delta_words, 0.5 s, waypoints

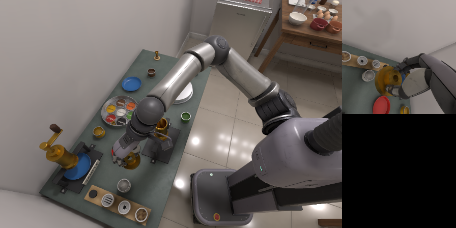R -117 525 166, -1 100 0, -83 -1 -56, 28, tips 12 19 104, 20 59 106, 5 59 105, -8 36 47. Base. Camera 1652, 2 84 54, 100 -3 0

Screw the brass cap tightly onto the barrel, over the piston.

R right 82 up 59 near 3 ccw 19 close 14t502523493i499488497m500489496r500500500 B500500500
